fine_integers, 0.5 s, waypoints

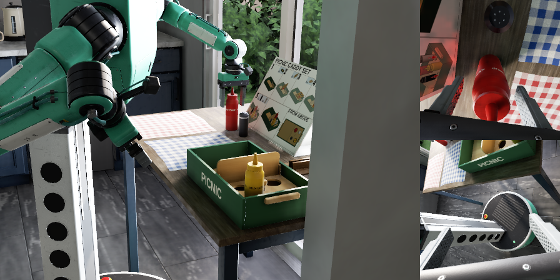R 219 -465 293, 10 74 -66, 62 -57 -54, 110. L 361 518 107, -2 0 -100, -87 -50 2, 74. Base. Camera 477 -1405 630, -10 94 -33, 99 11 1
21856,-46506,29293,-22236,-7224,-4518,11000,36067,51754,10678,27057,-15716,-219,7385,0,0,0

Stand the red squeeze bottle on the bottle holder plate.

21855,-46527,29287,-22225,-7219,-4518,11000,36080,51759,10753,27048,-15708,-239,710,-1,-1,-3
